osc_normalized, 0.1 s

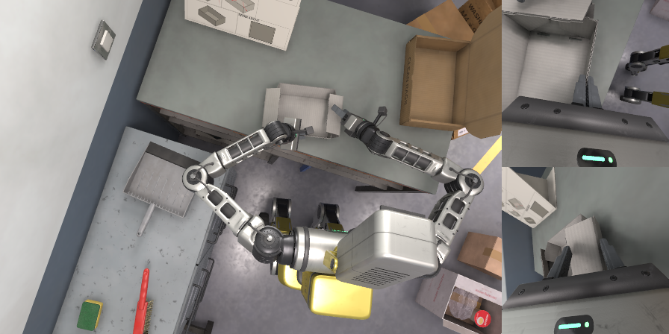R 528 -5 86, 61 49 -62, -1 -78 -63, 54. L 426 119 54, 16 -54 -83, -98 1 -19, 2. Base. Camera 197 297 1256, 7 0 -100, 11 -99 1

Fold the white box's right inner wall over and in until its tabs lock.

[0.001, 0.029, 0.004, -0.068, 0.001, 0.002, 0.02, 0.015, -0.001, 0.001, 0.001, 0.079, -0.005, 0.99, 0.000, 0.000, 0.000]
